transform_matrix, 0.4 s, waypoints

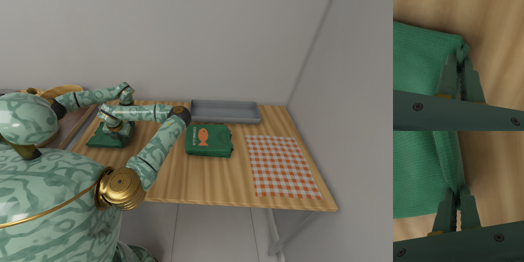R 492 -62 43, 23 7 -97, 1 -100 -7, 7. L 625 -62 42, 7 9 -99, 1 -100 -9, 7. Base. Camera -125 -460 700, 73 4 -68, 6 -100 1
right matrix: 0.974 0.011 0.226 0.492 -0.006 -0.997 0.075 -0.062 0.226 -0.074 -0.971 0.043; gripper: 0.007
left matrix: 0.998 0.007 0.066 0.625 0.001 -0.996 0.088 -0.062 0.066 -0.087 -0.994 0.042; gripper: 0.007
base: 0.000 0.000 0.000

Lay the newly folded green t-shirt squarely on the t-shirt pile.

right matrix: 0.976 -0.032 0.216 0.490 0.031 -0.958 -0.284 -0.043 0.216 0.283 -0.934 0.204; gripper: 0.005
left matrix: 0.998 -0.002 0.069 0.624 0.017 -0.963 -0.269 -0.044 0.067 0.269 -0.961 0.204; gripper: 0.004
base: 0.000 0.000 -0.001
